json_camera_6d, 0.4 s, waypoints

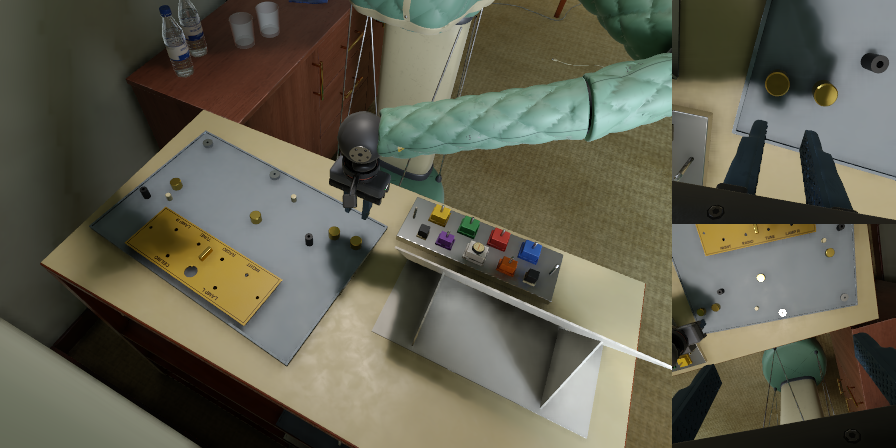R -224 -373 622, -1 57 82, -85 -44 30, 110. L 45 -31 917, -1 57 82, -88 -39 27, 29. Camera 1660, 1 -58 -82
{"right": {"position": [-0.224, -0.373, 0.622], "rotation": [-0.526, 0.694, -0.490, -0.850, -0.435, 0.296], "gripper": 0.110}, "left": {"position": [0.045, -0.031, 0.917], "rotation": [-0.471, 0.722, -0.506, -0.882, -0.390, 0.265], "gripper": 0.029}}

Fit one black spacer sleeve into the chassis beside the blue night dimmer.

{"right": {"position": [-0.224, -0.373, 0.623], "rotation": [-0.527, 0.694, -0.491, -0.850, -0.436, 0.296], "gripper": 0.110}, "left": {"position": [-0.058, -0.005, 0.918], "rotation": [-0.471, 0.720, -0.510, -0.882, -0.390, 0.264], "gripper": 0.029}}
